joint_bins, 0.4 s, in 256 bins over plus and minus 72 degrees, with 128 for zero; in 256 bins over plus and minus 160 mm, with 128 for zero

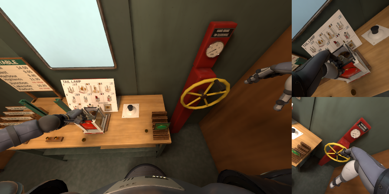R joints -20 77 70 132 93 -104 30, 330 -400 532, 0 0 -100, 100 0 0, 96, tips 15 -12 123, 21 106 124, 4 106 125, -13 107 122, -28 104 102. L joints 44 86 -79 119 29 -37 66, 436 385 188, 2 0 -100, -100 -1 -2, 0, tips 15 -40 124, 24 -53 126, 6 -54 125, -10 -43 56, -22 -41 51. Torso joints 882. Base. Camera 127 -3 769, 65 -3 -76, -5 -100 0

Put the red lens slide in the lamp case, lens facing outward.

128 128 128 128 128 128 128 255 128 128 128 128 128 128 128 128 128 128 128 128 128 128 128 125 124 127 123 122 129 133 0 128 128 128 128 128 128 128 128 128 128 128 128 128 128 128 128 128 128 128
